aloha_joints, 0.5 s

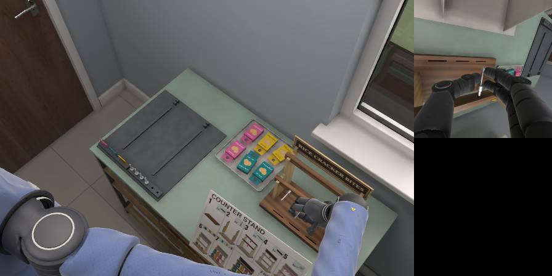R joints 81 78 -110 86 -48 27 19, 649 -632 182, 13 49 -86, 9 86 50, 4, tips 0 -15 176, 15 11 178, -15 12 178. Torso joints 906. Base. Camera 19 -694 1620, 43 31 -85, 52 -85 -4
[1.411, 1.360, -1.921, 1.506, -0.833, 0.475, 0.333, 0.03, 0.000, -0.015, 0.176, 0.015, 0.011, 0.178, -0.015, 0.012, 0.178, 0.906, 0.000, 0.000, 0.000]

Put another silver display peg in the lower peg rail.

[1.394, 1.347, -1.921, 1.490, -0.816, 0.468, 0.337, 0.00, 0.000, -0.007, 0.173, 0.015, 0.006, 0.176, -0.015, 0.006, 0.175, 0.906, 0.000, 0.000, 0.000]
